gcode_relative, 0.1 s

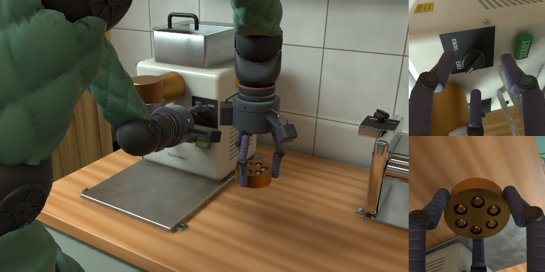R 501 -220 176, 0 0 -100, -100 -1 0, 66. L 622 -8 203, 97 16 -21, -13 -41 -90, 57. Camera -137 -524 538, 78 50 -38, 54 -84 -1

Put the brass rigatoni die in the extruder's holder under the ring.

T1 G91 G1 X0.0 Y0.0 Z0.0 A0.0 B0.0 C0.0 S56.8
T2 G91 G1 X-15.9 Y-5.7 Z-3.1 A3.0 B-1.2 C-1.5 S57.5
